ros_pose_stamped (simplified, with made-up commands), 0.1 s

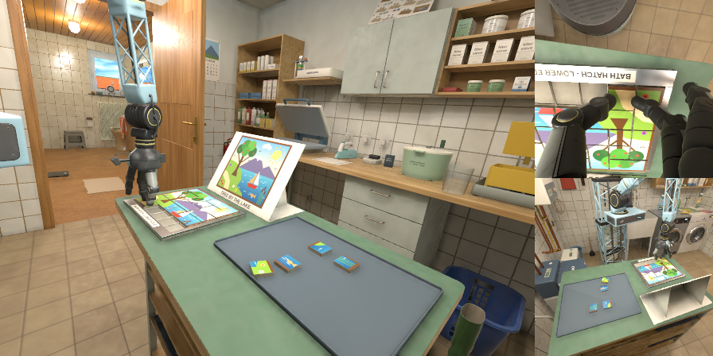R 524 105 43, 0 0 -100, 25 97 0, 24, tips 0 -25 176, 30 101 173, 0 22 178, -30 102 173. Base. Camera 29 -651 363, 84 48 -26, 51 -86 8
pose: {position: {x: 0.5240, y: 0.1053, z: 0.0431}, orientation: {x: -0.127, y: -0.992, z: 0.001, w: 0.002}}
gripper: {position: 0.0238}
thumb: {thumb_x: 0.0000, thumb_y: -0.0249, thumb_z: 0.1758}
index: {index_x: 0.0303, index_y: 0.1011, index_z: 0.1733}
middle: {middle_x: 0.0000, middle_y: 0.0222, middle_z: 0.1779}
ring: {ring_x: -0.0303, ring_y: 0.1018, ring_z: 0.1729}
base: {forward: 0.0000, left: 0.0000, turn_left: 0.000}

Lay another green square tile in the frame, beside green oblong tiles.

pose: {position: {x: 0.5239, y: 0.1052, z: 0.0434}, orientation: {x: -0.127, y: -0.992, z: 0.001, w: 0.002}}
gripper: {position: 0.0326}
thumb: {thumb_x: 0.0000, thumb_y: -0.0299, thumb_z: 0.1758}
index: {index_x: 0.0303, index_y: 0.1224, index_z: 0.1590}
middle: {middle_x: 0.0000, middle_y: 0.0264, middle_z: 0.1780}
ring: {ring_x: -0.0303, ring_y: 0.1235, ring_z: 0.1578}
base: {forward: 0.0002, left: 0.0000, turn_left: 0.000}
